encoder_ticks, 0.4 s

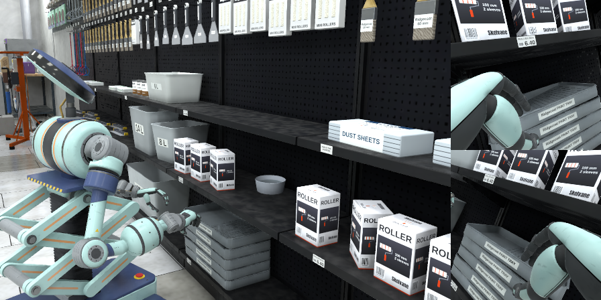R joints -31 12 15 129 56 -35 -25, 394 -261 308, 49 31 -81, 84 7 54, 37, tips 14 21 124, 21 73 125, 4 73 125, -12 74 122. L joints 38 46 -72 101 24 -1 51, 504 40 304, 17 -65 -74, -71 44 -55, 38, tips 15 -21 124, 21 -73 125, 4 -73 125, -12 -74 122. Torso joints 16. Camera -800 -1493 1008, 74 64 -21, 65 -76 0
1694,2189,2223,3512,2681,1646,1764,37,14,21,124,21,73,125,4,73,125,-12,74,122,2476,2566,1226,3199,2319,2036,2624,38,15,-21,124,21,-73,125,4,-73,125,-12,-74,122,16

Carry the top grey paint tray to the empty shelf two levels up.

1813,2240,2208,3398,2701,1635,1771,38,15,20,124,21,73,126,4,74,126,-12,74,122,2571,2485,1156,3057,2343,2076,2645,38,15,-20,124,21,-73,125,4,-73,125,-12,-74,122,16
